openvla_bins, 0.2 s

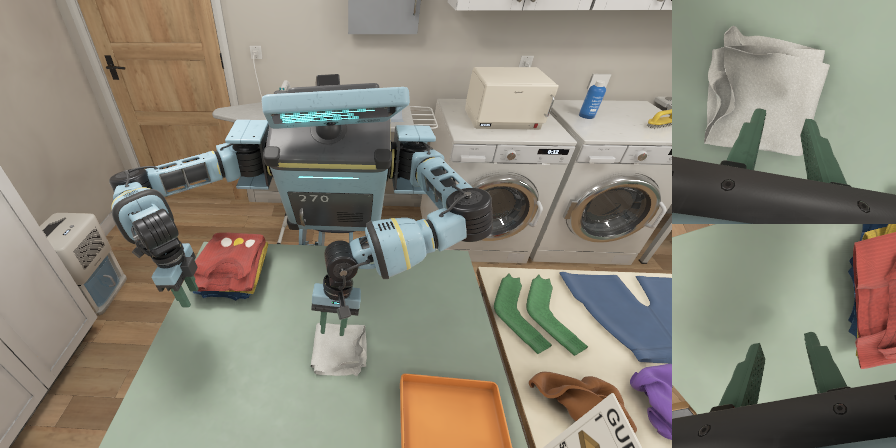R -363 174 936, 10 78 61, 7 -62 78, 40. L -8 261 946, -9 86 50, -99 -11 1, 36. Base. Camera 869, -1 -78 -62

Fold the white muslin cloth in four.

128 128 128 128 128 128 94 114 133 133 126 138 115 84 128 128 128
